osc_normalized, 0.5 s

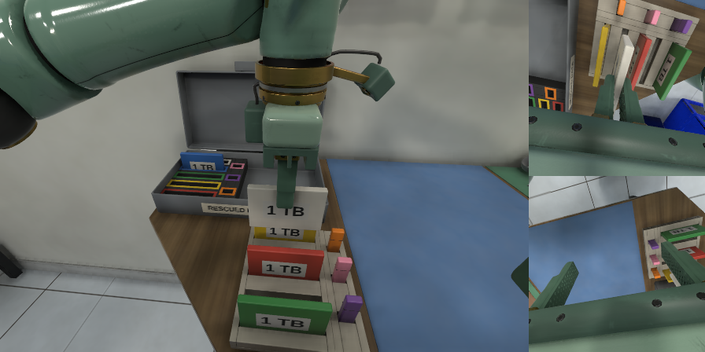R 377 -166 231, 0 0 -100, 0 100 0, 110. L 537 4 139, 0 0 -100, -100 -2 0, 9. Base. Head 6 34. Camera 317 8 317, 82 8 -56, 10 -100 0

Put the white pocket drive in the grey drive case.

[0.000, 0.000, 0.000, 0.000, 0.000, 0.000, -1.00, 0.391, 0.342, 0.087, -0.001, -0.019, -0.002, 1.00, 0.000, 0.000, 0.000, 0.000, 0.000]
